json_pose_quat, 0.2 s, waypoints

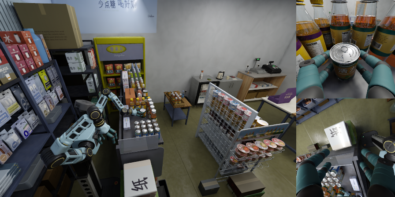R 283 -295 291, 21 -7 -97, -93 28 -22, 74, tips 18 -45 131, 19 45 131, -19 45 131, -19 -45 131. L 569 268 68, 92 24 -31, 25 -97 0, 58, tips 19 35 130, 19 -39 131, -19 -36 131, -19 33 131. Base. Camera 444 -885 926, 14 85 -50, 99 -17 0
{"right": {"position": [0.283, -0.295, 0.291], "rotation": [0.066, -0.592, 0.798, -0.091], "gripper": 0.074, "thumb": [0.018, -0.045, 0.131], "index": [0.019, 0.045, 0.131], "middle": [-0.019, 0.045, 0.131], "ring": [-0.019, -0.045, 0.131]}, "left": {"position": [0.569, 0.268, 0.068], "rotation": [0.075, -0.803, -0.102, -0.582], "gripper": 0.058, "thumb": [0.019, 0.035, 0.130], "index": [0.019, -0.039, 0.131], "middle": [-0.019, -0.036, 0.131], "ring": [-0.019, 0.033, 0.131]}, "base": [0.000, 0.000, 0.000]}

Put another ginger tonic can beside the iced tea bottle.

{"right": {"position": [0.281, -0.296, 0.291], "rotation": [0.067, -0.592, 0.798, -0.091], "index": [0.019, 0.046, 0.131], "ring": [-0.019, -0.046, 0.131]}, "left": {"position": [0.567, 0.267, 0.065], "gripper": 0.043, "thumb": [0.019, 0.008, 0.123], "index": [0.018, 0.004, 0.117], "middle": [-0.020, 0.005, 0.116], "ring": [-0.020, -0.006, 0.116]}}
